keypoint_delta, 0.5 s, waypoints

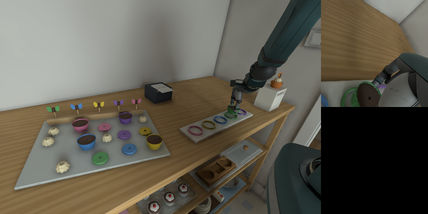R 373 330 674, 0 100 0, 16 0 99, 29, tips 15 15 124, 16 73 126, 6 45 64. Base. Camera 1213, 3 47 88, 100 -7 0

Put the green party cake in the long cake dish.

R498520502503500516498500485t501506500i501494499m500500500 B500500500
